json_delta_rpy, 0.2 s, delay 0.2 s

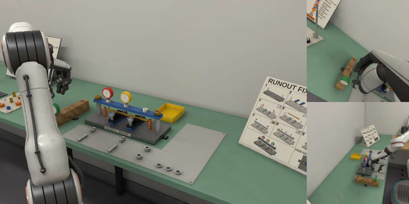R 518 473 149, 1 0 -100, 100 -1 1, 29, tips 21 42 177, 34 91 178, 9 92 178, -14 57 94, -31 56 84. Base. Camera -307 -487 651, 79 45 -42, 49 -87 0

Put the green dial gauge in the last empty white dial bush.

{"arm": {"position": {"x": -0.2, "y": 1.7, "z": -10.1}}}
